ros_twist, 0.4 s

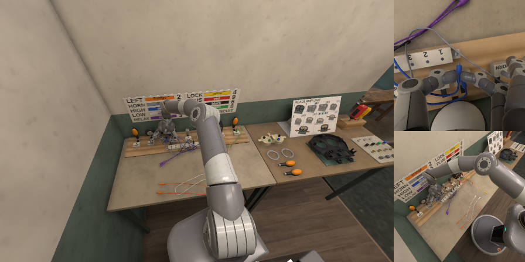R 755 35 76, -8 19 -98, 45 88 14, 4, tips 0 -15 159, 30 99 175, 0 12 162, -30 105 172. Base. Camera 14 123 889, 64 -29 -71, -41 -91 0

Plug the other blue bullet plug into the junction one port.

twist: {linear: {x: -0.001, y: 0.000, z: 0.008}, angular: {x: 0.00, y: 0.00, z: 0.00}}
gripper: {position: 0.000}
thumb: {thumb_x: 0.000, thumb_y: 0.000, thumb_z: 0.000}
index: {index_x: 0.000, index_y: 0.000, index_z: 0.000}
middle: {middle_x: 0.000, middle_y: 0.000, middle_z: 0.000}
ring: {ring_x: 0.000, ring_y: -0.004, ring_z: 0.001}
cmd_vel: {linear: {x: 0.000, y: 0.000}, angular: {z: 0.000}}
